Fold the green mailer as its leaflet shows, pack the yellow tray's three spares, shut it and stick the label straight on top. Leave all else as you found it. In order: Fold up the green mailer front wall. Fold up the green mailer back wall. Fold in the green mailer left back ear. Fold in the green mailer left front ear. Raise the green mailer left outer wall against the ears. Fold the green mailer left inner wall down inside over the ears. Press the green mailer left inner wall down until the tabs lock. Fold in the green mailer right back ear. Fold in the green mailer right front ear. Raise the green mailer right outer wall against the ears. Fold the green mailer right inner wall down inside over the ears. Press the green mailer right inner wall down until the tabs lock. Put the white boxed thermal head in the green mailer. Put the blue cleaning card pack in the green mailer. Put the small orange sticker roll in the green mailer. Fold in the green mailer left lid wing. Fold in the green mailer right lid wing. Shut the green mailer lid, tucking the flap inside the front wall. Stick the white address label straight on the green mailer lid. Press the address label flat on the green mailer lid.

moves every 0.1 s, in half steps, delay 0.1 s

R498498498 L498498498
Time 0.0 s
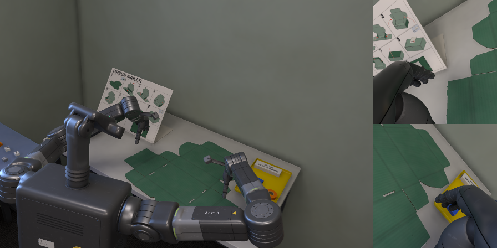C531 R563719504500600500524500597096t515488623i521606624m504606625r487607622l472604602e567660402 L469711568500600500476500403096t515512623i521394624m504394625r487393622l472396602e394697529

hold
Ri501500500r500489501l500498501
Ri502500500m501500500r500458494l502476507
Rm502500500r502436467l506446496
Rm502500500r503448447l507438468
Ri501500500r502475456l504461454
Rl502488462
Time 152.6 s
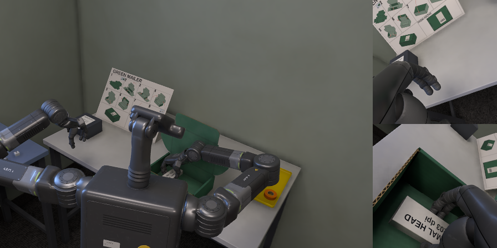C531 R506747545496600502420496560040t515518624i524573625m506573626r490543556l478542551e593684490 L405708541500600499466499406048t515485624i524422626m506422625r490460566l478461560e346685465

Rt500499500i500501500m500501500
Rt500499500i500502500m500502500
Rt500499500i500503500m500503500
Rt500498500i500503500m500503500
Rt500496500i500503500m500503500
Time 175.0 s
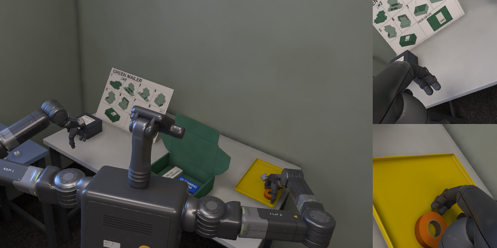C531 R619748529500600504498496600070t515503624i524589626m506587625r490540566l478539560e619687426 L406708540500600499466499406048t515485624i524422626m506422625r490460566l478461560e346685464

Rt500505500i500496500m500495500
Ri500496500m500495500
Rt500505500i500495500m500495500
Rt500505500m500495500
Rt500505500i500495500m500495500
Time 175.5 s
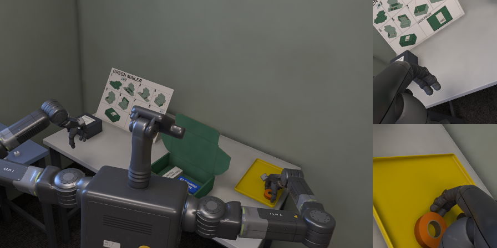C531 R619748529500600504498496600059t515507624i524582626m506580625r490540566l478539560e618687426 L406708541500600499466499406048t515485624i524422626m506422625r490460566l478461560e346685464

Rt500505500i500495500m500495500
Rt500505500i500495500m500495500
Rt500501500i500495500m500499500
Ri500494500
Ri500494500
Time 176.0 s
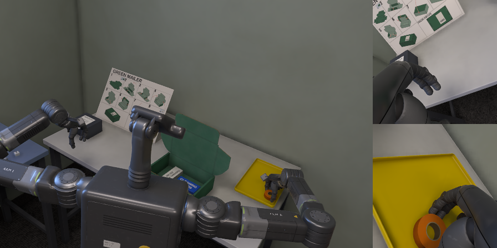C531 R619748529500600504498496600052t515509624i524575626m506576626r490540566l478539560e618687426 L406708541500600499466499406048t515485624i524422626m506422625r490460566l478461560e346685464

Rt500502500i500499500m500499500
Rt501508500i499498499m500496499r500500499l501500499
Rt501513500i499496499m500494499r500500497l501500497
Rt501516499i499494499m500493498
Rr500500497
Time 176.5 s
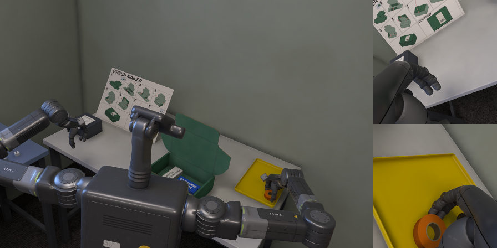C531 R619748529500600504498496600049t515510624i524573625m506575625r490540564l479539558e619687426 L406708540500600499466499406048t515485624i524422626m506422625r490460566l478461560e346685464

Rt501516498i499493498m500493498r500500497l501500498
Rl501500498
Ri499493499r500500497l500500498
Rr500500497l500500498
R498480500
R498444500r500501498l500501498
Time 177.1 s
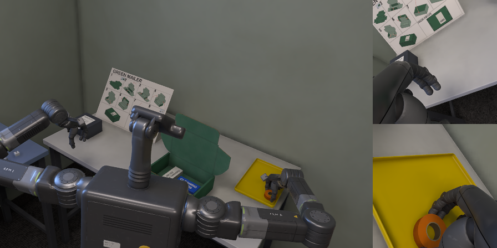C531 R619748529500600504498496600048t515510624i523573625m507574625r490540560l479539554e619687426 L406708541500600499466499406048t515485624i524422626m506422625r490460566l478461560e346685464

R498420498502498500500
R494422494502496500500
R480440479500488500500t500515499i500493499r499501499l500501498
R461450463500478500500
R446458448500470500500
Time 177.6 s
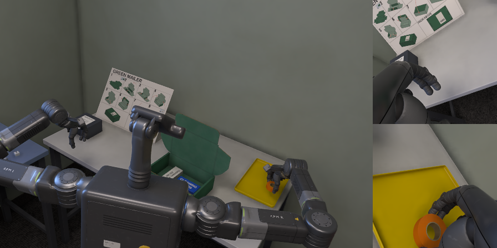C531 R618733527500600505495495600048t515510624i524573626m507574625r490541558l479541552e618686424 L406708541500600499466499406048t515485624i524422626m506422625r490460566l478461560e346685464

R435464441500464500500r500501499l500501499
R429470439500460500500e493512458
R425474438498458500500e493518462 Le500502502
R423476440498460502500
R419476442498460502500
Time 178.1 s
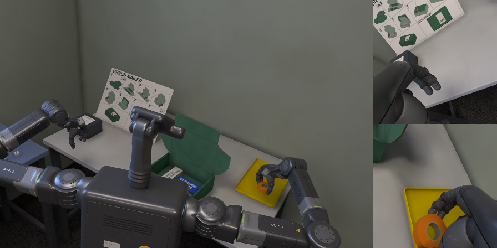C531 R602725513499600504465496594048t515510624i524573626m507574625r490542556l478542551e617689413 L406708540500600499466499406048t515485624i524422626m506422625r490460566l478461560e346686465

R415482444498460500500
R408482447500458500500
R402484455500462502500
R399488468498466502500
R399492486498472502500
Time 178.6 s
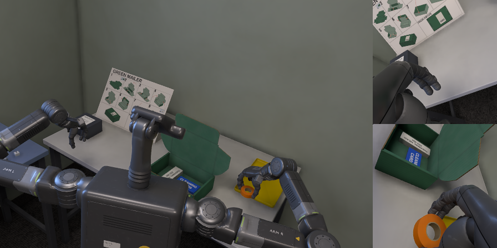C531 R583720501498600504438496578048t515510624i524573626m507574625r490542556l478542551e616691408 L406708540500600499466499406048t515485624i524422626m506422625r490460566l478461560e346686465

R402496506498480500500
R401498522500486502500
R400500532500490502500
R399502538500492502500e508460600
R395504542500492500500e499452612 Le500492496
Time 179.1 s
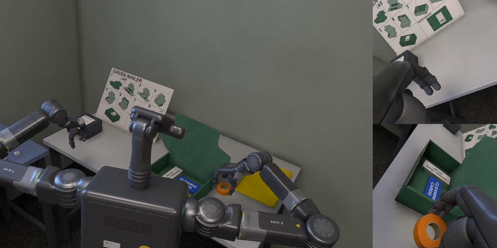C531 R556719501497600503424496565048t515510624i524573626m507574625r490542556l478542551e618686422 L406708540500600499466499406048t515485624i524422626m506422625r490460566l478461560e346686465

R397504548500494500500e491450621
R398508554500496500500e478456628
R404508560502498502500e466462625
R405510564502498502500e453466624
R428508552
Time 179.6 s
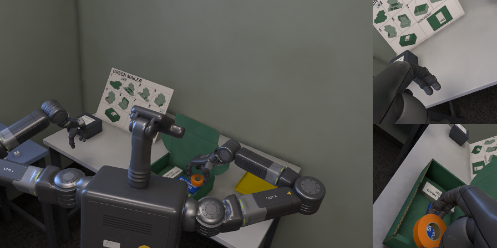C531 R530721513497600502421496561048t515510624i524573626m507574625r490542556l478542551e614674453 L405708541500600499466499406048t515485624i524422626m506422625r490460566l478461560e346685464

R462502529
hold
hold
R504498498
R502504498
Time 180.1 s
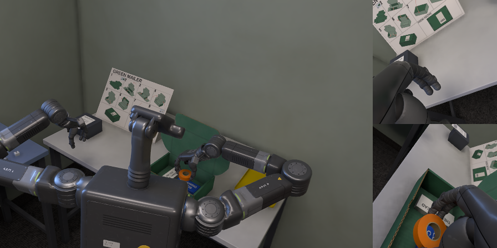C531 R520722520496600502420496560048t515510624i524573626m507574625r490542556l478542551e609671465 L405708541500600499466499406048t515485624i524422626m506422625r490460566l478461560e346685465

R500530498
R502560496
R502580496
R502584496e497532512
R502576498
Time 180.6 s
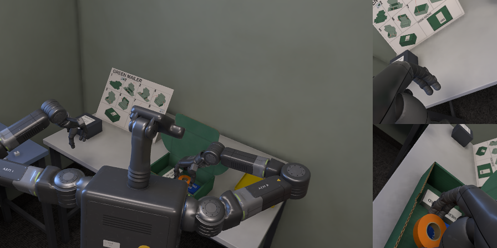C531 R520732520496600503421496561048t515510624i524573626m507574625r490542556l478542551e609676466 L405708541500600499466499406048t515485624i524422626m506422625r490460566l478461560e346685464

R502566498
R502548498
R500532498
R500514500
Rt502515499r500501499
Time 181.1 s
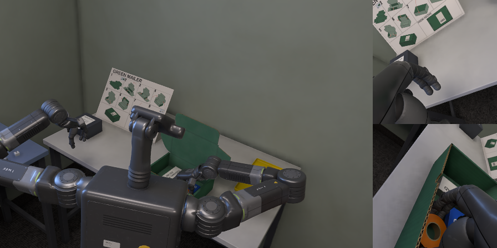C531 R520747519496600503420495560048t515510624i524573626m507574625r490542556l478542551e609682468 L405708541500600499466499406048t515485624i524422626m506422625r490460566l478461560e346685465

hold
hold
hold
Rm499494499
R502498498500498500500t500507500i499497500m500497500
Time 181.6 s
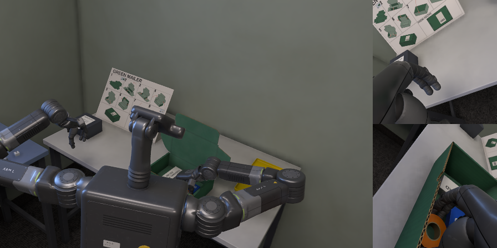C531 R520748520496600503420496560048t516510624i524573626m507574625r490543556l478542550e609683468 L405708541500600499466499406048t515485624i524422626m506422625r490460566l478461560e346685465

Rt499500500i500501500m501500500
Rt500499500m500501500
Rt500498500i500501500m500502500
Rt500498500i500502500m500502500
Rt500497500i500503500m500503500
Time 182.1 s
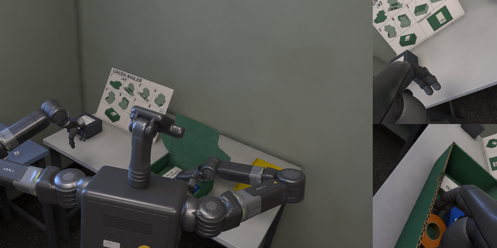C531 R520748520496600502420496560052t515508624i524575626m507576626r490543556l478542550e609683468 L405708541500600499466499406048t515485624i524422626m506422625r490460566l478461560e346685465

Rt500496500i500510500m500508500r500499502l500499501
Rt500498500r500498506l501498505
Rt500501500r500499505l500498504
Rt500503500r500499507l501498506
Rt500503500l500500503
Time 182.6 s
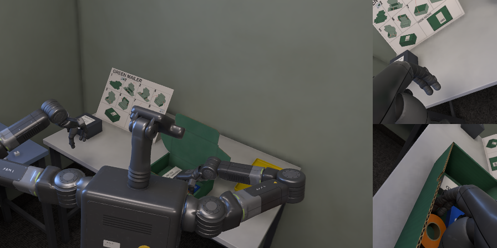C531 R520748520496600502420496560064t515505625i524584626m507584626r490541560l478540554e609683468 L405708541500600499466499406048t515485624i524422626m506422625r490460566l478461560e346685465

Rr500499504l500500503
Rr500500502l500500502
hold
Rr500500501
R502492498l501500501
R502464498
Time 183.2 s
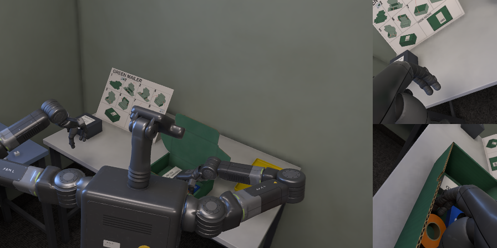C531 R520748519496600502420496560062t515508625i524585626m507585626r490540566l478539559e609683468 L405708541500600499466499406048t515485624i524422626m506422625r490460566l478461560e346685465

R502436498
R504418496e501460486
R508418493
R513418489
R517428487
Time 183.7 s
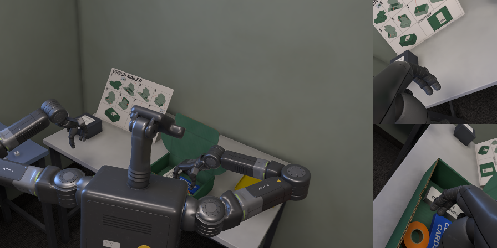C531 R521731519497600503420496560062t515508625i524585626m507585626r490540566l479539559e610676465 L405708541500600499466499406048t515485624i524422626m506422625r490460566l478461560e346685464

R513454491
R506480496
hold
hold
hold
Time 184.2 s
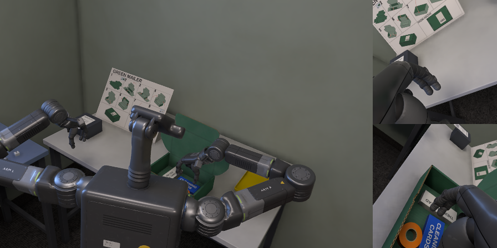C531 R523724517496600502420496560062t515508625i524585626m507585626r490540566l479539559e611673461 L405708541500600499466499406048t515485624i524422626m506422625r490460566l478461560e346685464

hold
R502466500
R502436500
R500442498
hold
hold
